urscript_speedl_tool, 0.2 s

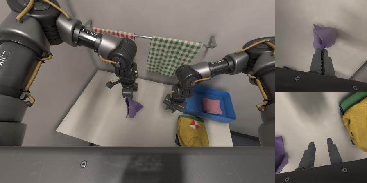R 205 596 264, 0 100 0, 85 0 -53, 28. L -45 499 301, 0 100 0, 3 0 100, 4. Base. Head 0 56. Camera 758, 0 83 56, 100 0 0

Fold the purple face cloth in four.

speedl(in_tool([-0.008, -0.034, 0.002, 0.00, 0.00, 0.08]), a=5) # right
rq_move(190) # right
speedl(in_tool([0.099, 0.009, 0.107, 0.00, 0.00, 0.00]), a=5) # left
rq_move(255) # left
set_base([0.000, 0.000, 0.00])
set_head([0.00, 0.00])
